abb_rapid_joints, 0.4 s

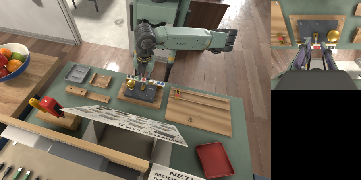R joints -75 108 58 129 53 102 116, 515 17 136, -5 0 -100, 0 -100 0, 30. Torso joints 605. Base. Camera 931 109 687, -51 -17 -84, -28 96 -2
MoveAbsJ [-74.6,107.9,58.1,129.4,53.0,102.3,116.1], vmax, fine, tool0;
g_MoveTo 29.7;
Set_torso [604.9];
Set_base [0.0,0.0,0.0];

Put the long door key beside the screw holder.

MoveAbsJ [-74.3,105.8,61.8,132.0,56.4,100.3,115.4], vmax, fine, tool0;
g_MoveTo 17.7;
Set_base [-0.1,0.1,0.0];
